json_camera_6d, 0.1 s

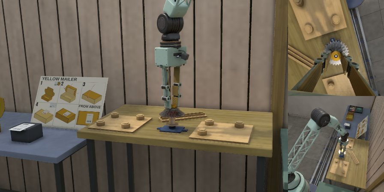R 122 25 1444, 4 98 21, -74 17 -65, 38. Base. Camera 463, -4 -98 -21
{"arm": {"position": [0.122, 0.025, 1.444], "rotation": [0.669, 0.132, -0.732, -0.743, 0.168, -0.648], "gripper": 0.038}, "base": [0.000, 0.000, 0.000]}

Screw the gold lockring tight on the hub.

{"arm": {"position": [0.122, 0.023, 1.444], "rotation": [0.669, 0.132, -0.731, -0.742, 0.168, -0.649], "gripper": 0.048}, "base": [0.000, 0.000, 0.000]}
